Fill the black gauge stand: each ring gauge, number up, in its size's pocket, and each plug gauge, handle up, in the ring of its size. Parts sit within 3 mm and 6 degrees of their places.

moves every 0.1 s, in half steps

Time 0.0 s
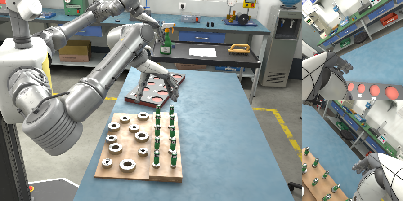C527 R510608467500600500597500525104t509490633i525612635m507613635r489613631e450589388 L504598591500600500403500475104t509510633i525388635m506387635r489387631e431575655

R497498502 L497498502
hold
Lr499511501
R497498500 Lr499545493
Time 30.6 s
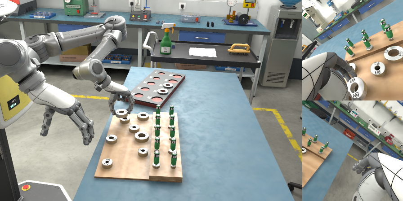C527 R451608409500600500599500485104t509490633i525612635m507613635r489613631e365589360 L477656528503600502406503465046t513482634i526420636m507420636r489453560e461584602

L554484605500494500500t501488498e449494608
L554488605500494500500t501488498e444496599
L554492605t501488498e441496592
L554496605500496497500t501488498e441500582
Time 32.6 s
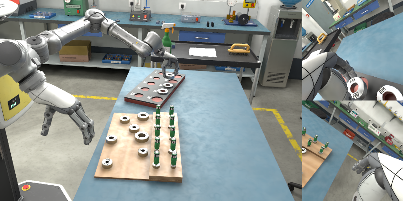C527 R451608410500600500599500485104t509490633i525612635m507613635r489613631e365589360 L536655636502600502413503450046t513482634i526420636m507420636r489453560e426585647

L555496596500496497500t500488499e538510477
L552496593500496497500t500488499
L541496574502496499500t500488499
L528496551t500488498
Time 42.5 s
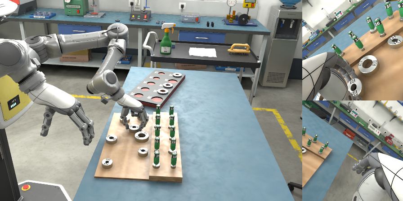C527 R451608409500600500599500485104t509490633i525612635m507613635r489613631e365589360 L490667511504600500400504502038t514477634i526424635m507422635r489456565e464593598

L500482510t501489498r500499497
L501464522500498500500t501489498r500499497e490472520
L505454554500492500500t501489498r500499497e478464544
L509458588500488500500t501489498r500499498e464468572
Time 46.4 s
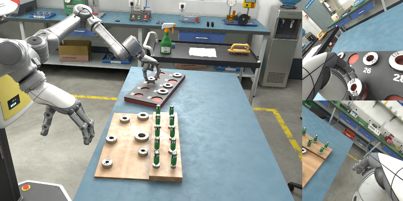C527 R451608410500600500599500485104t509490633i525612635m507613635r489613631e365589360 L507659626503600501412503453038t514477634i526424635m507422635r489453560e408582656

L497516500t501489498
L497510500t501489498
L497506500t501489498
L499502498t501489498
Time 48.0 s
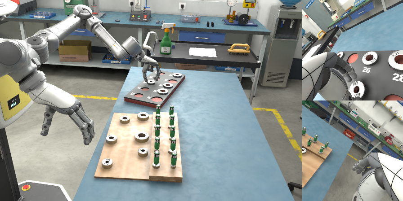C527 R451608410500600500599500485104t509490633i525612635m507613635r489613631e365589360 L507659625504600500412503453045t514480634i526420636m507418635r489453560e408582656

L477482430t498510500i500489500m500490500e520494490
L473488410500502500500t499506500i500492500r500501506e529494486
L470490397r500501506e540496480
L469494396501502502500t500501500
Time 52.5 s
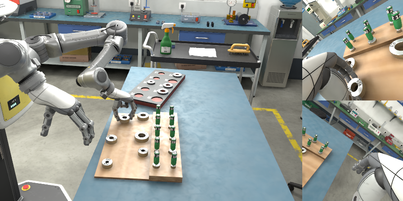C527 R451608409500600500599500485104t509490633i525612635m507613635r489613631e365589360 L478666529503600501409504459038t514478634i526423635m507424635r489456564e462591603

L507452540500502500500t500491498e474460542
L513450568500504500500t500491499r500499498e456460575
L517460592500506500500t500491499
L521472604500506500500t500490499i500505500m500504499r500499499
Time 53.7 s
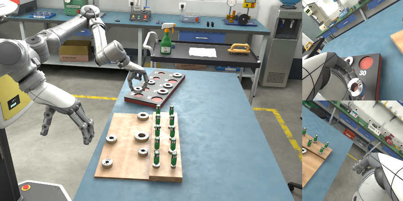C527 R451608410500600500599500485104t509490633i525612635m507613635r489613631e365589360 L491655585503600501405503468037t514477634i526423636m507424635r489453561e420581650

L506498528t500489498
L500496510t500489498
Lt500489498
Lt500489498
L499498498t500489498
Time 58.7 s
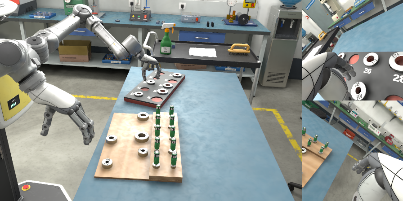C527 R451608410500600500599500485104t509490633i525612635m507613635r489613631e365589360 L507658626503600502412504453053t513484634i525415636m507415636r489456571e408582656

L497526500t502490500m500506500e512502496
L496518501t501496500i500506500m500506500
L497508500t500497500i500505500m500501500
Lt500499499i500503499m500503499
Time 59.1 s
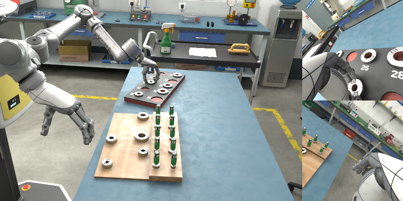C527 R451608410500600500599500485104t509490633i525612635m507613635r489613631e365589360 L507662626504600502412504453039t514477634i526423636m507421636r489456571e409582656

Lt500494499i500503499m499505499r500500498
L497502500t501491498i499504499m499506498r500500497
Lt501489498i499505499m500506498r500500497
Lt501488498m500507498r500500497
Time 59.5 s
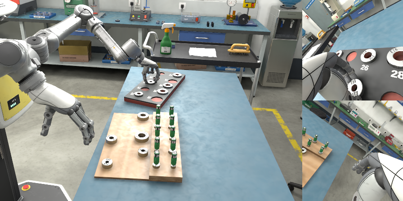C527 R451608410500600500599500485104t509490633i525612635m507613635r489613631e365589360 L507662626503600502412504453037t514477634i525423635m507422635r489456568e409582656

Lt501489498r500500497
L497498500t501489498i500505499r500500497
L497486500t501489498r500500497
L497470500t500489498r500499497
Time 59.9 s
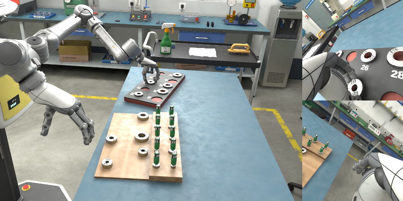C527 R451608410500600500599500485104t509490633i525612635m507613635r489613631e365589360 L507661626503600502412504453035t514475634i526424635m507423635r489456565e409582656

L500460503t500491499r500499497
L502462503t499497500i500503500m500503500
L502476503t499506502i500497501m500497502r500502507
Li500497501
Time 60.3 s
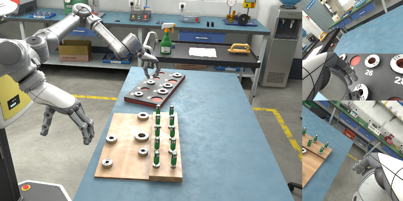C527 R451608410500600500599500485104t509490633i525612635m507613635r489613631e365589360 L507655626503600502412504453021t516467633i525429635m507429634r489455562e407580656

Lr500501506
L497498500r500499503
L496496495t500502500i500498500m500498500r500499502
L493488480500502500500t499505500i500495500m500495500
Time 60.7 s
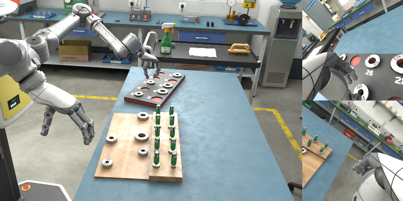C527 R451608410500600500599500485104t509490633i525612635m507613635r489613631e365589360 L507654626503600502412504453031t515473634i525425635m507425636r489456571e407580656

L488482457500508500500t499508500i500492500m500492500
L478484427500514500500t498510500i500490500m500490500
L470488403500520500500t498511500i500489500m500490500
L467492390500522500500t498510500i500491500m500491500
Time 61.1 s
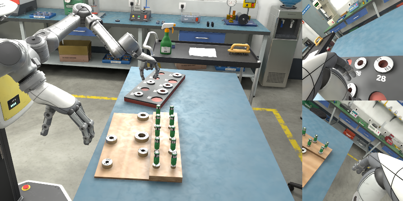C527 R451608410500600500599500485104t509490633i525612635m507613635r489613631e365589360 L503652612503600502408504461053t513484634i525414636m507414636r489456571e409580655

L468494387500524500500
L468496387498526501500e538498481
L467496390498526501500e543496478
L466496388500524500500e549498476
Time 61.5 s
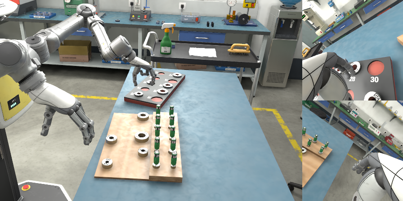C527 R451608410500600500599500485104t509490633i525612635m507613635r489613631e365589360 L498651591504600501403504476065t512490634i525409636m507408636r489456571e416580652

L466498388500524500500e556504471
L466500388498524501500e559504466
L468498387498526501500e563504460
L467498390498526501500e564502455
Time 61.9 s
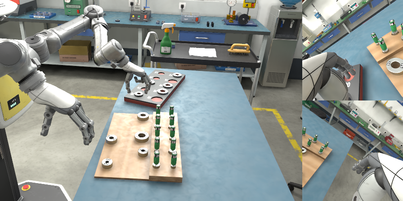C527 R451608409500600500599500485104t509490633i525612635m507613635r489613631e365589360 L490651565504600501400504496065t512490634i525409636m507408636r489456571e428581645

L467498390498524501500e568504447
L467498390500524500500e570504440
L466500388500526500500e570504433
L466502388498526501500e568506427
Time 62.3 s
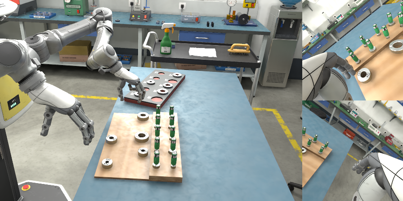C527 R451608409500600500599500485104t509490633i525612635m507613635r489613631e365589360 L483651542504600500401504514065t512490634i525409636m507408636r489456571e442581632

L467502390497524500500e564504419
L467502390497524500500
L467504390498524501500
L467504390500526500500
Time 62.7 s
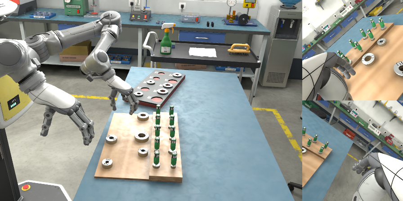C527 R451608409500600500599500485104t509490633i525612635m507613635r489613631e365589360 L476652518503600499405503531065t512490634i525409636m507408636r489456571e455582614

L467508390499526498500e548510407
L468512394497524500500
L471516404498520501500
L477522430498514501500
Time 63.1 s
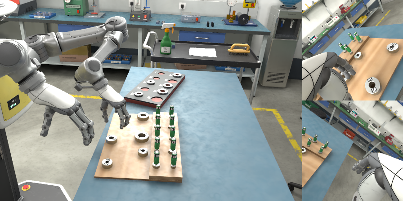C527 R451608409500600500599500485104t509490633i525612635m507613635r489613631e365589360 L470654496503600499412503547065t512490634i525409636m507408636r489456571e464585594

L485522456497508500500
L492514483
hold
hold
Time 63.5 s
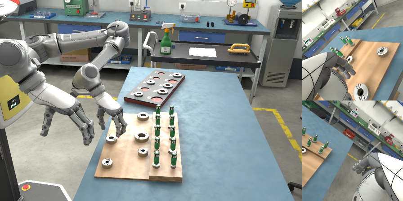C527 R451608409500600500599500485104t509490633i525612635m507613635r489613631e365589360 L468658490503600498413504550065t512490634i525409636m507408636r489456571e466588589

hold
L498498501
hold
L498498504
hold
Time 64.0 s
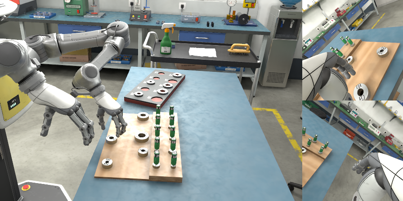C527 R451608409500600500599500485104t509490633i525612635m507613635r489613631e365589360 L468658490503600498413504550065t512490634i525409636m507408636r489456571e466588589

hold
hold
L500512503t500498500i500502500m500503500
L500526503t501494500i500506500m500506500e502516493
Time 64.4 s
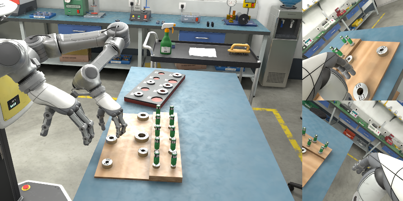C527 R451608409500600500599500485104t509490633i525612635m507613635r489613631e365589360 L468659490503600498413504550063t512489634i525410636m507410636r489456571e466589589

L500534503t501491500i500509500m500509500
L498532501t502489500i500510500m500510500
L498528501t502490500i500510500m500511500
L498518501t501496500i500505500m500506500
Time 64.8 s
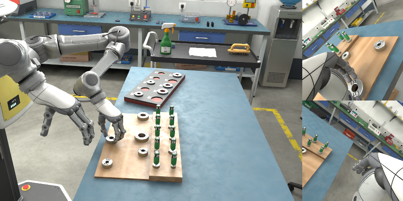C527 R451608409500600500599500485104t509490633i525612635m507613635r489613631e365589360 L468666490503600498413504550040t514478634i526422636m507422636r489456571e467594588

L500510503t500501500i500501500m500501500
Lt500496499i500501500m500502499r500500499
Lt501491498i500503499m500504498r500500497
Lt501488498i499505499m500505498
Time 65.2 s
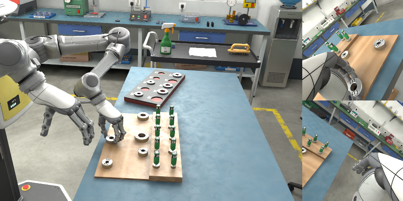C527 R451608409500600500599500485104t509490633i525612635m507613635r489613631e365589360 L468667490503600498413504550039t514477634i526422635m507422635r489456569e467595588

Lt501490498r500500497
Lt501489498i499506499m500507498r500500497
Lt501489498r500500497
L498494501t501489498r500500497
L499480508500498500500t501489498r500499497
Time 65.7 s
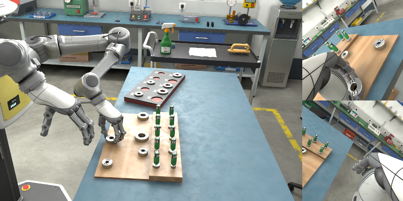C527 R451608409500600500599500485104t509490633i525612635m507613635r489613631e365589360 L468667490503600498413504550038t514477634i525423635m507422635r489456565e467595588

L502464519500496500500t501489498r500499497
L509458548500490500500t501489498m500506499r500499497
L518460577500484500500t501489498e476464568
L524468599500478500500t501489498r500499498e468468587
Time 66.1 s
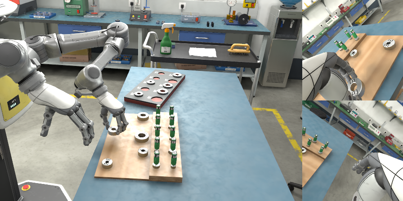C527 R451608409500600500599500485104t509490633i525612635m507613635r489613631e365589360 L470660499503600498410504544038t514477634i525423635m507422636r489455561e464589597

L526474608500476500500t500489498r499498499e460478587
L524482609502476499500t500489498e457484590
L526486608502476499500t500489498e452486586
L527490610501476502500t500489498e446490585
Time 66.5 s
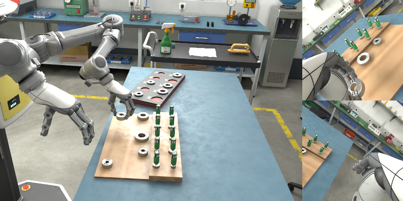C527 R451608409500600500599500485104t509490633i525612635m507613635r489613631e365589360 L476656521504600498404504528038t514477634i525423635m507422636r488453560e455585616

L527492610501474502500t500489498e443478578
L527492610502474499500t500489498e440452563
L526494608502476499500t500489498e436450558
L526494608502476499500t500489498e438476557
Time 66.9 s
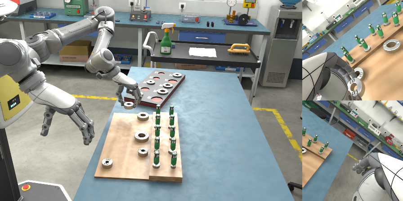C527 R451608409500600500599500485104t509490633i525612635m507613635r489613631e365589360 L482655541504600499401504512038t514477634i525423635m507422636r488453560e442578631

L524496609500476500500t500489498e436494558
L524496609500476500500t500489498e436498555
L527496610500476500500t500489498e439498546
L526496608502474499500t500489498
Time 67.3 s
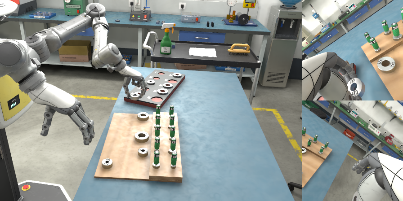C527 R451608409500600500599500485104t509490633i525612635m507613635r489613631e365589360 L488654563504600499400504495038t514477634i525423635m507422636r488453560e428577644

L526498608503474500500t500489498
L526498608503476500500t500489498
L526498608500476500500t500489498
L525496604500476500500t500489498
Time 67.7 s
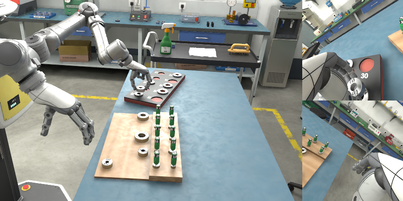C527 R451608409500600500599500485104t509490633i525612635m507613635r489613631e365589360 L495654588503600501403503475038t514477634i525423635m507422636r488453560e416578651

L524496599502478499500t500489498
L519496578502486499500t500489498
L512498556502492499500t500489498
L504498529t500489498
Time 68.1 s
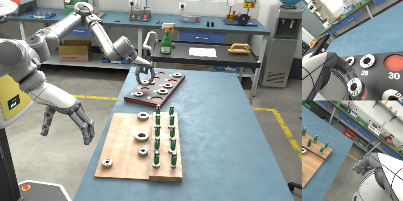C527 R451608410500600500599500485104t509490633i525612635m507613635r489613631e365589360 L499654604503600501406503465038t514477634i525423635m507422636r488453560e410578654

Lt500489498
Lt500489498
Lt500489498m499507498
Lt500489498
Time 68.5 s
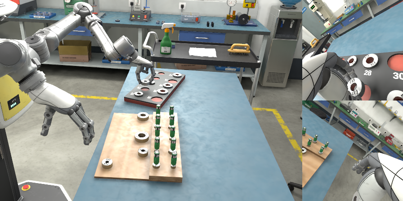C527 R451608410500600500599500485104t509490633i525612635m507613635r489613631e365589360 L499654607503600501407504464038t514477634i525423635m507422636r488453560e409579655

Lt500489498
Lt500489498
Lt500489498
Lt500489498
Lt500489498i500505499
Lt500489498
Lt500489498
L498502497t500489498e508492494
L498514497t500489498e511498494
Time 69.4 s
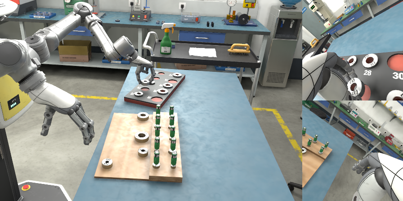C527 R451608410500600500599500485104t509490633i525612635m507613635r489613631e365589360 L499655606503600502407504464038t514477634i526423635m506423636r488453560e410578654

L498520497t500489498
L497524500t500489498
L497520500t500489498
L497518500t500489498
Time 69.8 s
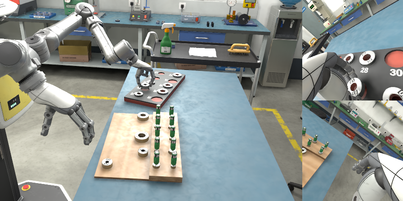C527 R451608410500600500599500485104t509490633i525612635m507613635r489613631e365589360 L499660606503600502407504464038t514477634i526423635m506423636r488453560e411579654

L497512500t500489498
L498506501t500489498
L498502501t500489498
Lt499489498m501506498
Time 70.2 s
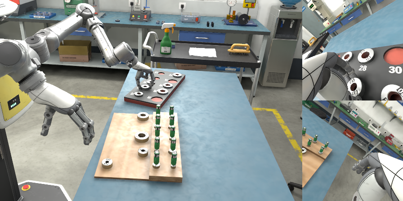C527 R451608410500600500599500485104t509490633i525612635m507613635r489613631e365589360 L499662606503600502407504464038t514477634i526423635m506423636r488453560e412580654

Lt499489498
L497498500t499489498
Lt499489498
Lt500494499i500503499m500503499
